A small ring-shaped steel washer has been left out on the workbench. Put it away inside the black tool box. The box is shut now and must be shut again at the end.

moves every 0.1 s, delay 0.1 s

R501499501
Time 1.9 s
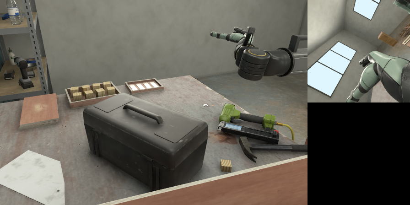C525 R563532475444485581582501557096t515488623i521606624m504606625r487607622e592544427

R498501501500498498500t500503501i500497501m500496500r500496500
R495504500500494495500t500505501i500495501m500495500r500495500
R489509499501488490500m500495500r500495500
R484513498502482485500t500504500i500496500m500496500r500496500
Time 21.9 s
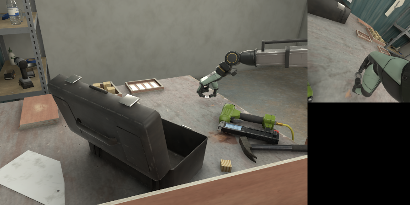C525 R566624539499600500400499505010t518529607i518562609m506545564r490542557e617570531

R486455466500494513500
R482448460500493515500
R480447456499492515500
R478450453499491515500
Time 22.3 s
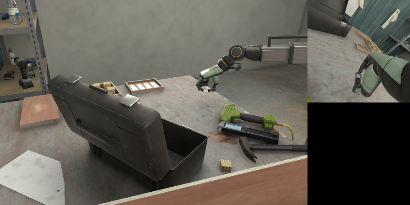C525 R561610528485599500401485499010t518529607i518562609m506545564r490542557e618562524

R475455449499490514500
R471462445499489512500
R468470442498489510500
R465478440498488508500
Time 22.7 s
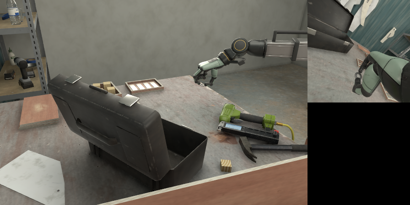C525 R552596511471596497405471488010t518529607i518562609m506545564r490542557e617555513

R464484438497487506500
R463488437498487505500
R462490437498487505500
R462491437498487505500
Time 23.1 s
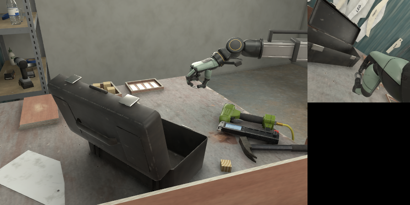C525 R540591490466594491409465476010t518529607i518562609m506545564r490542557e607552502

R462492437498487504500
R462492437498486504500
R462492437498486504500
R462492438498486504500
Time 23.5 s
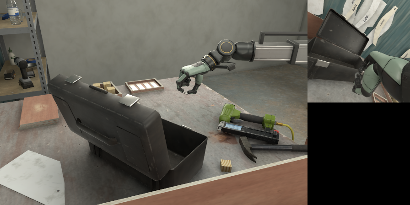C525 R527588469464592484415461464010t518529607i518562609m506545564r490542557e594552490

R462492437498487504500
R464496437499486502500
R467501436501484499500t498503498
R473508438505482495500
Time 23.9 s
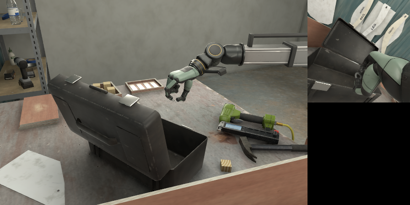C525 R515587448464591478423458452010t518529607i518562609m506545564r490542557e580552478

R479514440508482491500
R485519446510482489500
R489521451511483488500
R493520460510485489500
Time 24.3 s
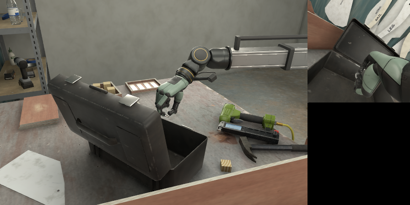C525 R509592429477595480431470434010t516529608i518562609m506545564r490542557e564551464

R495515469508488491500
R497509481
R499504491502496497500
hold
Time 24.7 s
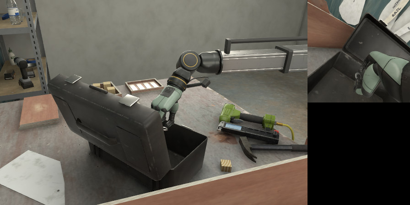C525 R507597419488598486438482424010t516529608i518562609m506545564r490542557e553551453

hold
hold
hold
R499510500502500498500
R498522498504500496500
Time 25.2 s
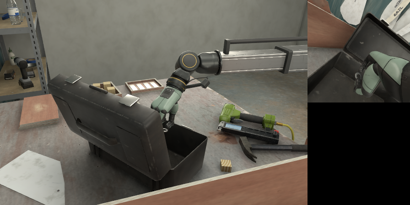C525 R507597419489599487439483423010t516529608i518562609m506545564r490542557e552552453

R496539495507500494500
R495550494509500493500
R495556495509500493500
R496555497508500494500
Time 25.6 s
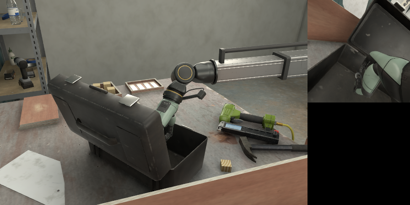C525 R506610417496600494438493422010t516529608i518562609m506545564r490542557e548558449

R498551498
R500547499
R501539500
R500530500t500504497
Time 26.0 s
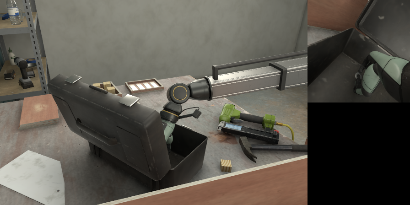C525 R505627417500600500438500422010t516529608i518562609m506545564r490542557e545572445

R500521501
R500514501
R501508501
hold
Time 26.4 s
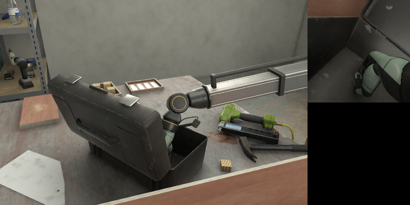C525 R505635416500600500438500422010t516529608i518562609m506545564r490542557e544579445

hold
hold
hold
R500498501t501502499i501497499
